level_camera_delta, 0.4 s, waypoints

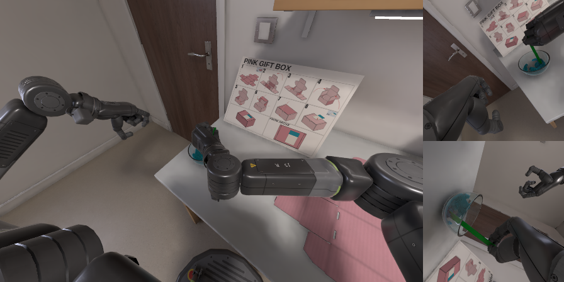R -13 332 355, 39 29 88, -92 0 40, 0, tips 14 40 123, 22 51 125, 7 50 125, -10 43 56, -22 42 51. L -272 317 360, 5 100 7, -62 8 -78, 22, tips 16 -21 107, 16 -73 108, 6 -44 74, -10 -40 66, -22 -39 59. Base. Head 24 38. Camera 1270, -4 73 69, 100 6 0

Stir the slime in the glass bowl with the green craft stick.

R501500529500500500501t502526487i498487495m498486491r500500500l501499501 L500500500500500500499t500500500i500500500m500500500r500500499l500500500 B500500500 E500500
